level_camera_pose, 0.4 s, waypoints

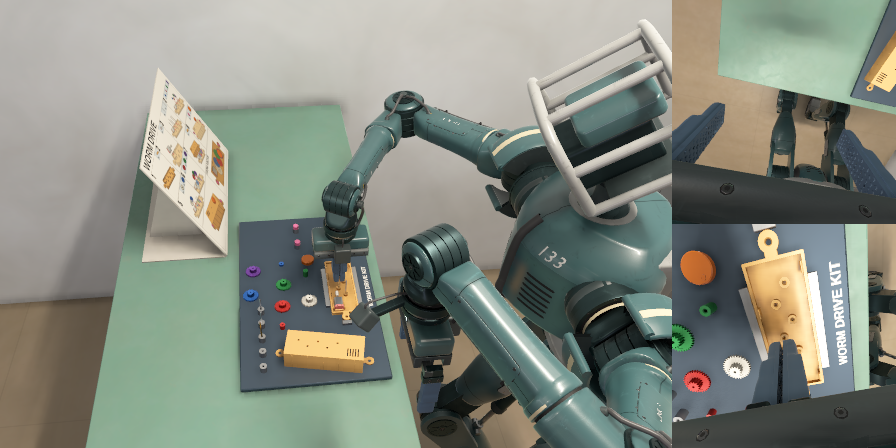R 28 988 960, 0 100 1, 99 0 13, 1. L 125 720 530, 0 100 0, -11 0 99, 110. Base. Camera 1047, 1 66 75, 100 -2 0
R507747490500600501599500513001 L531680382500600500489500599110 B500500500

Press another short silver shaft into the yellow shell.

R507750490500600501599500513000 L531680383
